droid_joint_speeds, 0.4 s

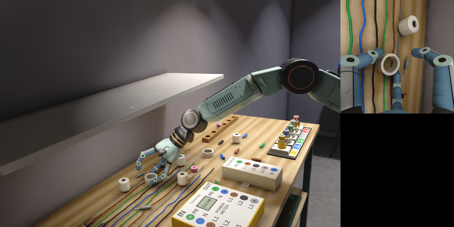R joints -24 43 67 32 19 14, 683 370 37, 53 48 -70, 84 -41 35, 64, tips 0 -40 147, 35 20 146, -35 20 146. Torso joints 164. Base. Camera 95 958 514, 59 -75 -30, -80 -60 -9

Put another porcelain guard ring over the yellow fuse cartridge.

[0.00, 0.01, -0.01, -0.01, 0.00, 0.01, 0.63, 0.000, 0.014, 0.000, -0.009, -0.004, 0.000, 0.016, -0.010, 0.000, 0.000, 0.000, 0.000, 0.000]
